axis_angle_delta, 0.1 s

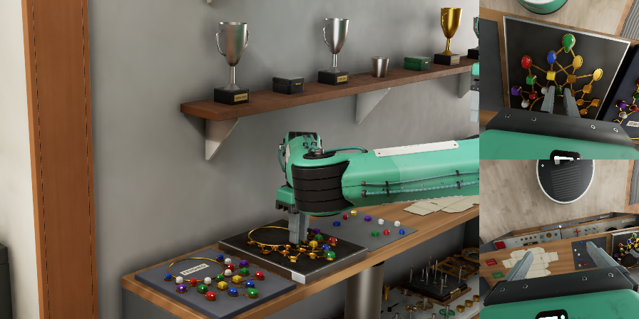R 402 -135 313, 0 0 -100, 0 100 0, 110. L 628 262 44, 0 0 -100, 0 100 0, 18. Camera -387 1483 671, 68 -68 -27, -71 -71 2

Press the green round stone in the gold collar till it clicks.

right position: 0.0 0.0 0.0; rotation: 0.32 -0.95 -0.01 0.1
left position: 0.0 0.0 0.7
